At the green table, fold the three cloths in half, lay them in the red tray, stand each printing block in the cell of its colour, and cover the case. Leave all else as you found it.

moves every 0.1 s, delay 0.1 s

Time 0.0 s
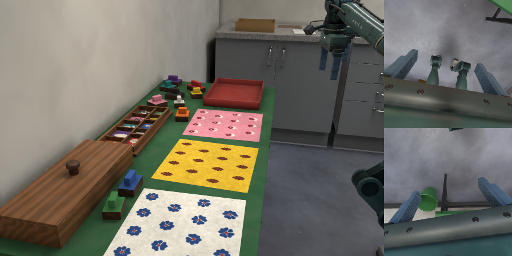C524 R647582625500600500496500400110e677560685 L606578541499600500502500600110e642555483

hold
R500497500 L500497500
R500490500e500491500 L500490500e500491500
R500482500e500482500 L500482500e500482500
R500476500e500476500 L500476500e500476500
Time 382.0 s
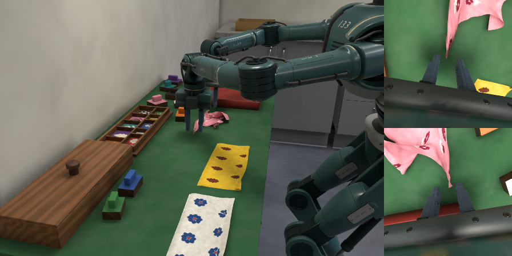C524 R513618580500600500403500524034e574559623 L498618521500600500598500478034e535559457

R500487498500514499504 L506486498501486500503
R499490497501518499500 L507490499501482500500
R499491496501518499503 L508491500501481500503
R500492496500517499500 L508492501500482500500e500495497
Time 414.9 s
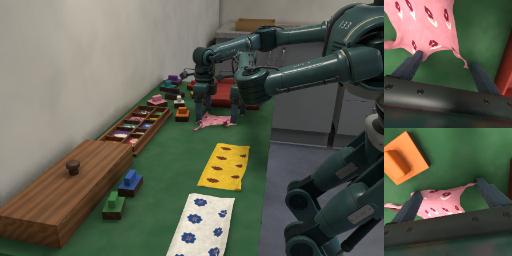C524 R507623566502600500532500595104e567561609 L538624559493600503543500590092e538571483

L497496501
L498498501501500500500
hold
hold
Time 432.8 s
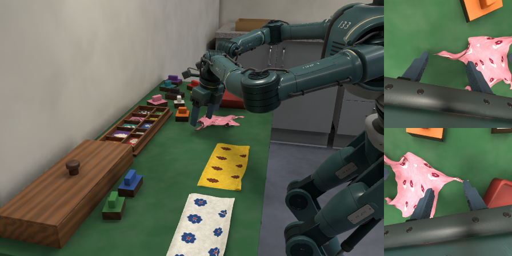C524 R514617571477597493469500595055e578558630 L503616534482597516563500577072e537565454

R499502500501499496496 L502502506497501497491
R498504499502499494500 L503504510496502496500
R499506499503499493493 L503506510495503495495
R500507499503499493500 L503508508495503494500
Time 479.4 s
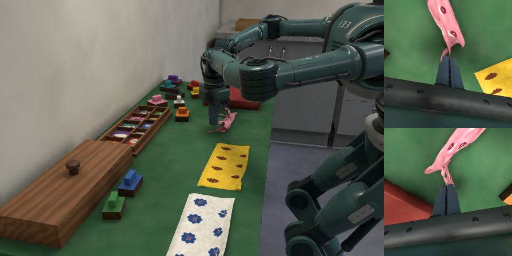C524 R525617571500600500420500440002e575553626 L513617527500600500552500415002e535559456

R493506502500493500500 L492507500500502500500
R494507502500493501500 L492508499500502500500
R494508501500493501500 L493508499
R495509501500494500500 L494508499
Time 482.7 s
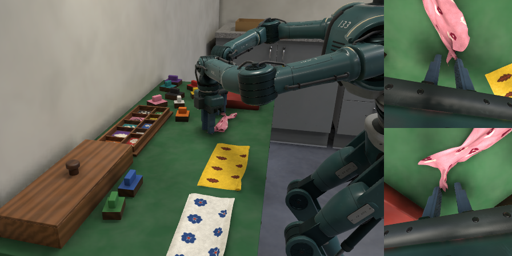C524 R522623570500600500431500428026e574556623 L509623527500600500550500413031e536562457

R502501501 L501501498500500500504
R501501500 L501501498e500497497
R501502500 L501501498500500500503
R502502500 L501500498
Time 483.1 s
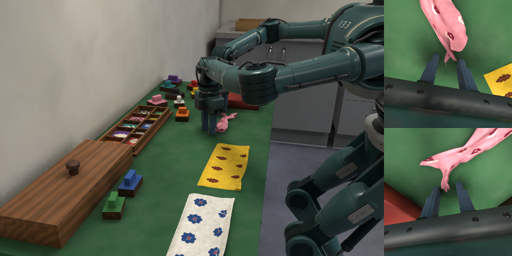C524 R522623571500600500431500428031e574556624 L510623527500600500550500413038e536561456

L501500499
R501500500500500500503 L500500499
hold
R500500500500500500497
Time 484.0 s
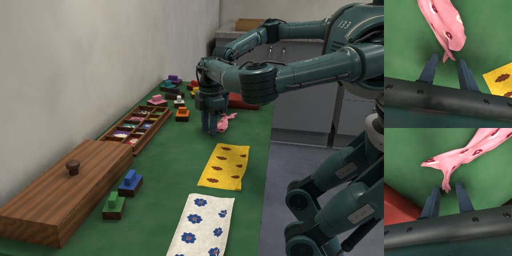C524 R523623571500600500431500428030e574556624 L510623526500600500550500413038e536561456

R500501500500500500496 L502502502500500500494
L502502502
L502502502
hold
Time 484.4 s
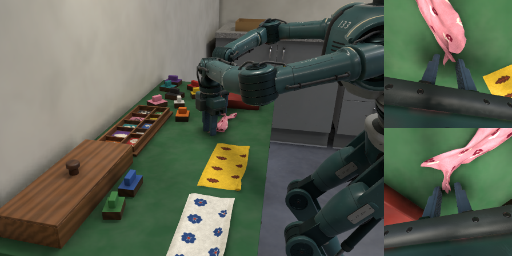C524 R523624571500600500431500428026e574556624 L510624527500600500550500413032e536561456

hold
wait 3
R500500500500500500497 L500500500500500499495
hold
L500501501
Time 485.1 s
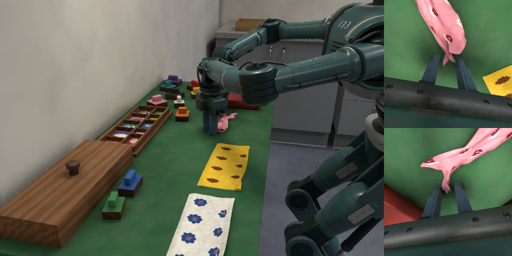C524 R523624571500600500431500428023e574556624 L511624527500600500550500413032e536562457

hold
R500500500500500500496 L500501501500500500496
hold
hold
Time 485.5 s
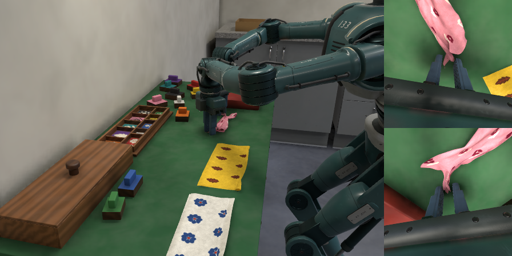C524 R523624571500600500431500428019e574556624 L511624527500600500550500413023e536562457

R500500500500500500496 L500501500500500500496
L500501501
R500500500500500500496 L500501501500500500495
hold
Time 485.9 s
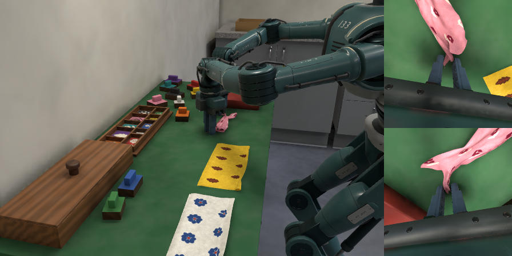C524 R523624571500600500431500428015e574556624 L511624527500600500550500413019e536562457

hold
R500501500500500500497 L500501500500500500496
hold
R500500500500500500503 L499501500
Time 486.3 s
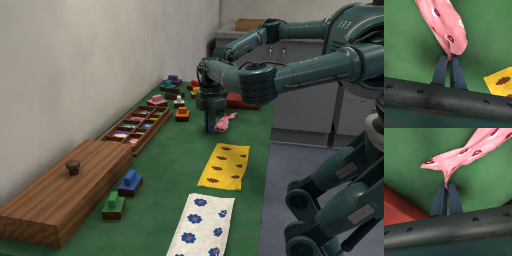C524 R523624571500600500431500428005e574556624 L511624527500600500550500413009e536562457

hold
R499500500500500500497 L499501500500500500497
L499501501
hold
R499500500500500500507
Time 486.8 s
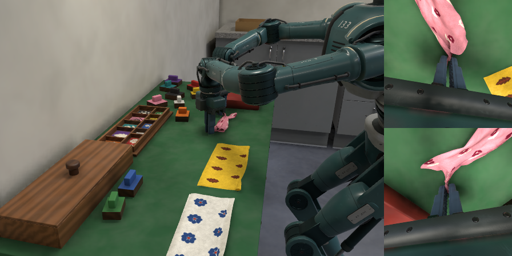C524 R523624571500600500431500428006e574556624 L511624528500600500550500413007e536562457

R499500500500500500490
L500501500500500500495
hold
hold
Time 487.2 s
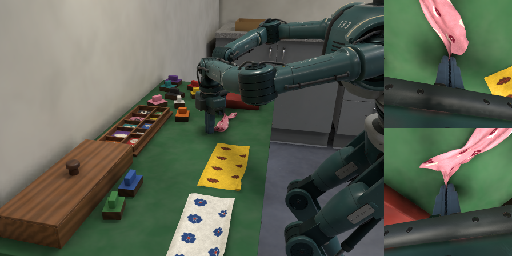C524 R523624571500600500431500428002e574556624 L510624528500600500550500413002e536562457

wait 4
R501498501500504500500 L500498499500497500500
R501495502500508500500 L500494499500494500500
R502492504500512500500 L500491498500491500500
R502492506500515500500 L500491498500489500500
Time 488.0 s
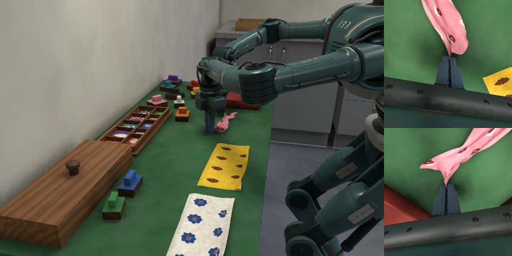C524 R523623571500600500427500432002e574556625 L510623528500600500553500415002e536561457

R502492507500518500500 L500492497500487500500
R502493508500519499500 L500493498500485500500
R502493508500519499500e504494506 L500493498500484500500
R502494508500519500500e504495506 L500494498500485499500
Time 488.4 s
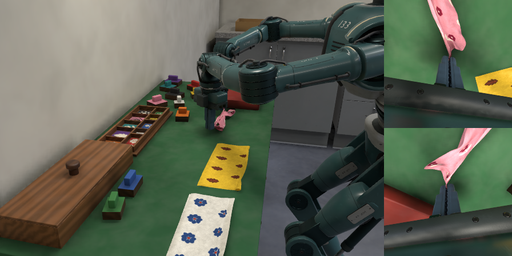C524 R524619574500600500413500451002e576555627 L510620527500600500568501426002e536560456

R502494507500518500500e504494506 L500494499500486499500
R502494507500517500500e504495506 L501494499499487500500
R502492508500517500500e504496506 L501492500499487500500e500494498
R503491509500518500500 L501491500500486500500
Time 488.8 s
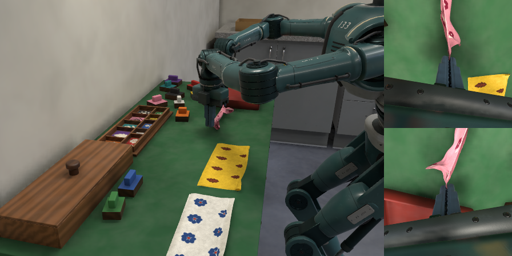C524 R525617577500600500403500476002e577552629 L511617526500600500582500442002e536560455

R502490509500519500500 L500489500500485500500
R502490509500519499500 L501490500499485500500
R502489509501518499500 L501489500499486500500
R502490508501516500500 L502490500500487500500
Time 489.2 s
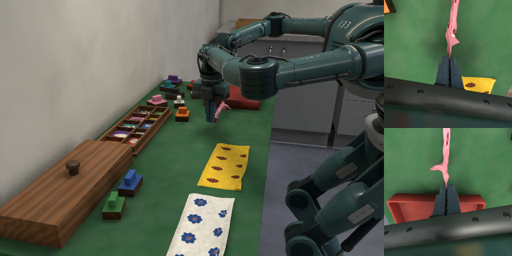C524 R526613580500600499400500503002e580551632 L511613526500600500592500461002e535558455

R502492507501513500500 L501492500500489500500
R502494506500510500500 L500494500499492500500
R501497504500506500500 L500497499499495500500
hold
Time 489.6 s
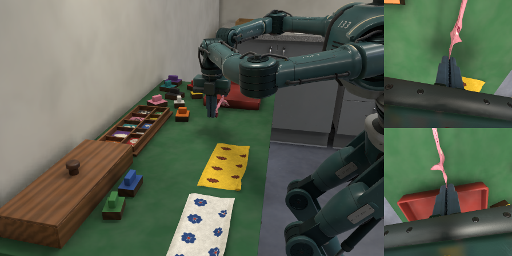C524 R526609583499600500402500522002e581549634 L512609527500600500597500476002e535556456

hold
R500500502
hold
hold
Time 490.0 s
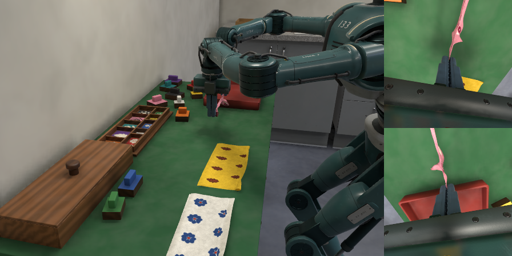C524 R526609583499600499403500524002e581549634 L512609527500600500597500477002e535556455

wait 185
R501501502 L499500498
R501501503 L498500497
hold
R500500503501500499500 L499501497
hold
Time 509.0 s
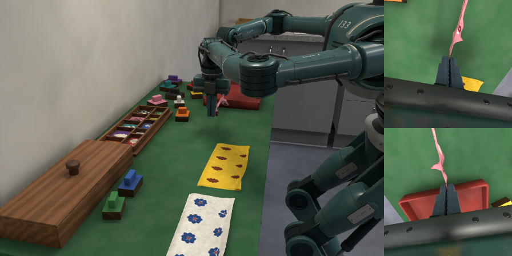C524 R527609583499600499403499524002e582549635 L512609527500600501597500477002e535556455

hold
hold
R501501503 L498501497
R501501504 L498501496
hold
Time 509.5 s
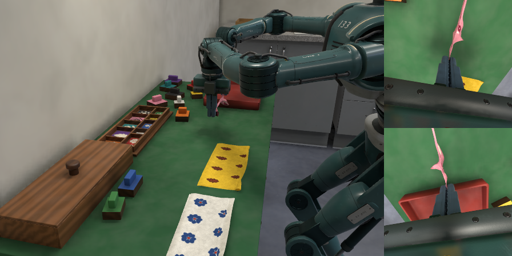C524 R527609584500600499403500524002e582549635 L512609527500600501597500477002e535556455

L499500496
hold
hold
hold
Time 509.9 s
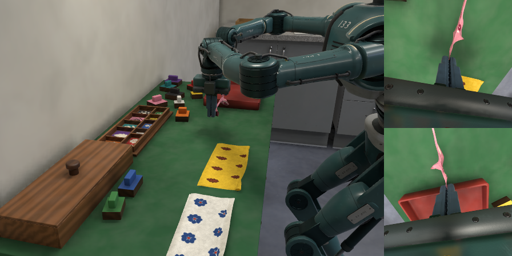C524 R527609584500600499403500524002e582549635 L512609526500600501597500477002e535556454

R501501504 L498501496
R501501505 L498501495
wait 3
R501501505 L498501495
R501501506 L498501494
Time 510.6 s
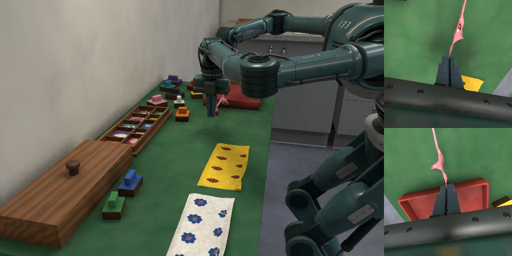C524 R527609584500600499403500524002e582549635 L512609526500600501597500477002e535556454

hold
hold
L498501496
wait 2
R501500506 L498501495
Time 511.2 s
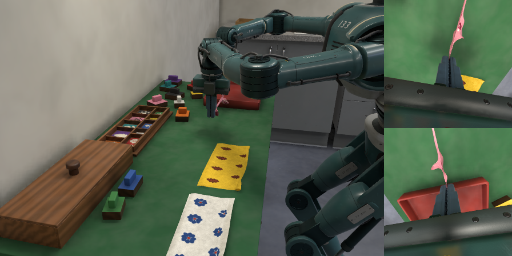C524 R527609585500600499403500524002e583549635 L511609525500600501597500477002e536556454

R501500507 L498501493
hold
R501501505
hold
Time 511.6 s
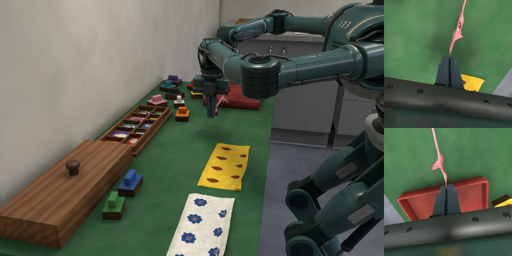C524 R527608585500600499403500524002e583549636 L511609525500600501597500477002e536556453

hold
R501501506 L498501494
R501501507 L497501493
hold
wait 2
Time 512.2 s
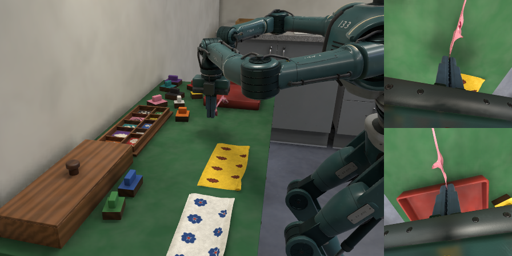C524 R527608586500600499403500524002e583549636 L511609524500600502597500477002e536556452

hold
R501501507 L498501493
R502501508 L498501492
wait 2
L497502494
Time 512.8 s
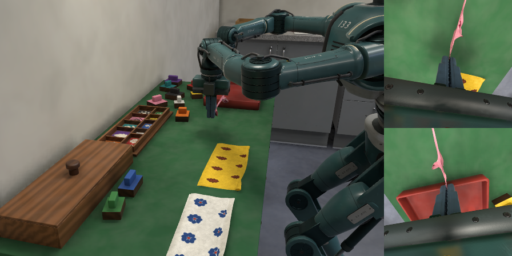C524 R528608586500600498403500524002e584549637 L511608523500600502597500477002e536556452

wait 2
R500501504 L498501497
R499501502 L499501499
R500501502
hold
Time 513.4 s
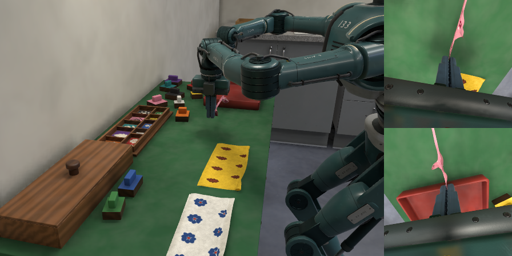C524 R527608586500600499403500524002e583549636 L511609524500600501597500477002e536557453

R500501503
R500501503
hold
L499501497
R500501501 L499501499
R499501499 L500501501
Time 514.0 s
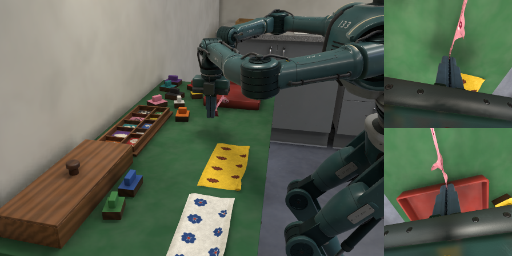C524 R527609586500600499403500524002e583549636 L511609524500600501597500477002e536557453

L500501501
hold
hold
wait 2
R500500498 L500500501
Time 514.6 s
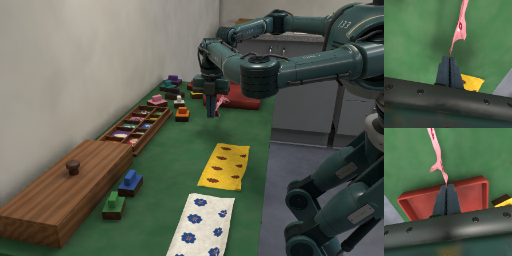C524 R527609585500600500403500525002e583549636 L511609525500600500597500478002e536557454

R499500496 L501501503
hold
L500501501
hold
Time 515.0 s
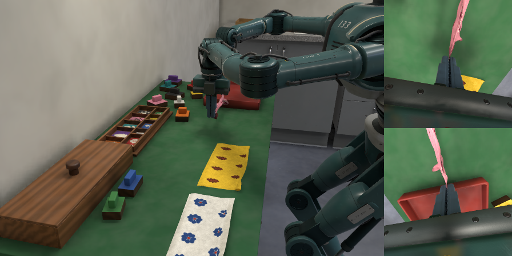C524 R527609584500600500403500524002e582549635 L511609526500600500597500477002e535557454

hold
hold
R500500497 L501500503
R499500495 L501500505
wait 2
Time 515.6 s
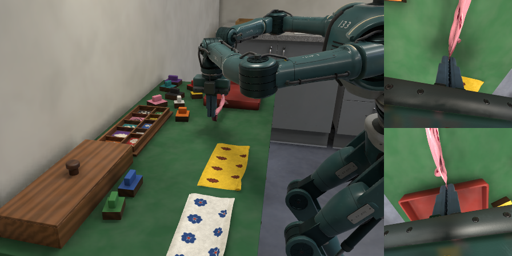C524 R527609583500600500403500524002e581549634 L512609527500600500597500477002e535557455

hold
hold
R499501497 L501500502
R499500495 L501500504
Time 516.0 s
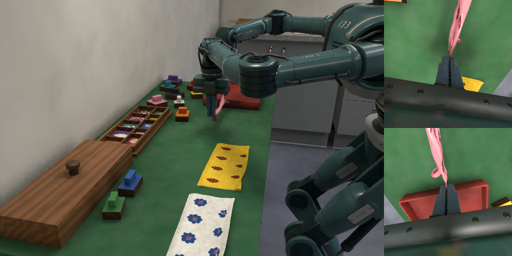C524 R526609583500600500403500524002e581549634 L512609527500600500597500477002e535557456

L501500504
hold
R500500500
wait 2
R499500498 L501500502
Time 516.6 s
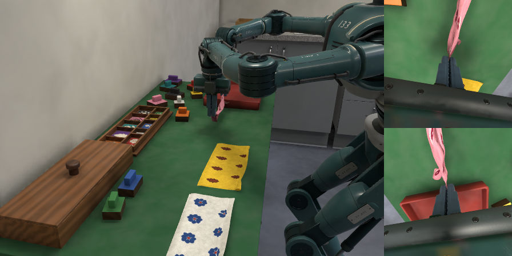C524 R526609582500600500403500524002e580549633 L512609528500600500597500477002e535557457

R499500496 L501500504
R499500496 L501500504
hold
hold
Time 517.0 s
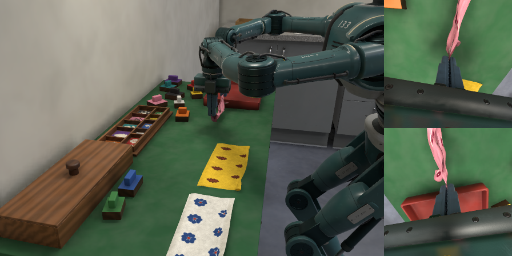C524 R526609581500600500403500524002e580549632 L512609529500600500597500477002e535557458

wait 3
R501500503 L499500496
R502500507 L498500493
R502500508 L498500492
R502500508 L498500493
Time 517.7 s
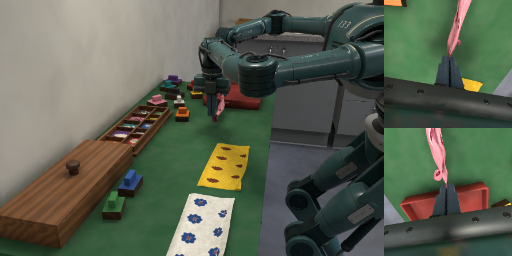C524 R526609581500600500403500524002e580549633 L512609528500600500597500477002e535557457

R502500508 L498500492
R502500507 L498500493
R501500504 L499500495
hold
